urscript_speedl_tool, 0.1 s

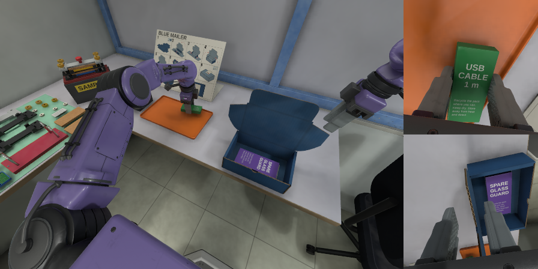R 382 345 352, -25 97 8, -47 -4 -88, 35. L -59 536 657, 3 99 13, 22 -14 97, 44. Base. Camera 575, 0 75 66, 100 0 0

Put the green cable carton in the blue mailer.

speedl(in_tool([0.000, 0.000, 0.000, 0.00, 0.00, 0.00]), a=5) # right
rq_move(161) # right
speedl(in_tool([-0.124, -0.176, -0.089, -0.02, -0.03, 0.17]), a=5) # left
rq_move(143) # left
set_base([0.000, 0.000, 0.00])
